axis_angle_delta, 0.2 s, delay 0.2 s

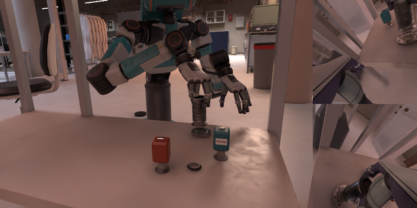R 637 -137 575, 0 0 -100, 100 8 0, 49, tips 15 15 122, 23 77 123, 6 79 123, -8 28 65, -16 31 56. L 564 74 499, 0 0 -100, -100 0 0, 93, tips 15 10 122, 21 -103 119, 4 -105 123, -13 -106 119, -28 -101 98. Camera 1229 -560 777, -88 39 -27, 42 91 -5

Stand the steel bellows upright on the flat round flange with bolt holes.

right position: -0.7 1.4 0.0; rotation: 0.00 0.06 1.00 0.5; gripper: 3.4; thumb: 0.1 1.3 -0.2; index: -0.1 -0.7 0.0; middle: 0.0 -0.6 -0.1; ring: 0.0 0.0 -0.2; little: 0.1 0.0 0.1
left position: 0.0 0.0 0.0
